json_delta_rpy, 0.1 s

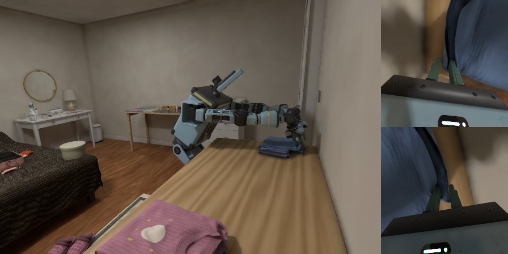R 768 -25 846, 38 18 -91, 92 -4 38, 22. L 770 113 848, 35 -21 -91, -93 4 -37, 22. Base. Camera 856 -1571 1333, -51 83 -24, 85 52 -4

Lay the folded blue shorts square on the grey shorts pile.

{"right": {"position": {"x": 2.0, "y": 0.4, "z": 0.3}, "rotation": {"roll": -0.2, "pitch": -0.7, "yaw": 0.0}}, "left": {"position": {"x": 2.2, "y": -0.3, "z": 0.4}, "rotation": {"roll": 0.0, "pitch": -0.7, "yaw": 0.0}}}
